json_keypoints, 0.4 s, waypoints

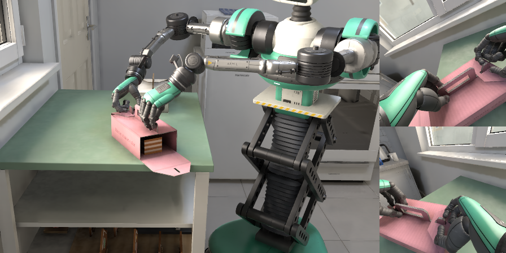R 520 -359 77, 26 62 -74, 93 -38 1, 10, tips 18 29 106, 18 64 107, 7 43 74, -10 40 66, -21 39 60. L 565 -237 88, -1 -18 -98, -89 46 -8, 0, tips 18 -41 124, 20 -59 124, 5 -44 117, -12 -58 122, -28 -57 109. Base. Camera 1428 485 506, -78 -52 -36, -57 82 4
{"right": {"points": [488.8, -433.8, 166.2, 506.0, -353.7, 77.2, 533.6, -364.9, 77.5], "thumb": [18.0, 28.9, 106.3], "index": [17.6, 64.1, 107.3], "middle": [6.6, 43.2, 73.9], "ring": [-9.7, 40.1, 66.2], "little": [-21.5, 38.9, 59.7]}, "left": {"points": [566.4, -214.7, 206.2, 556.2, -232.3, 87.5, 573.9, -241.4, 89.0], "thumb": [18.0, -41.2, 124.3], "index": [20.0, -59.3, 124.2], "middle": [4.8, -44.2, 117.2], "ring": [-12.2, -58.3, 121.5], "little": [-27.5, -56.6, 109.2]}, "base": [0.0, 0.0, 0.000]}

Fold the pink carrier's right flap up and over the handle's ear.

{"right": {"points": [489.3, -434.2, 160.6, 504.4, -353.5, 71.6, 534.6, -365.8, 71.6], "thumb": [15.4, 28.0, 107.1], "index": [16.6, 68.1, 109.3], "middle": [6.5, 43.7, 74.1], "ring": [-10.1, 40.2, 66.0], "little": [-20.9, 38.9, 59.7]}, "left": {"points": [574.0, -201.6, 244.6, 550.0, -208.5, 124.4, 595.7, -231.2, 127.5], "thumb": [15.5, -23.7, 124.3], "index": [21.2, -75.2, 125.2], "middle": [3.7, -70.5, 124.5], "ring": [-12.2, -71.3, 121.5], "little": [-27.5, -71.3, 109.2]}}
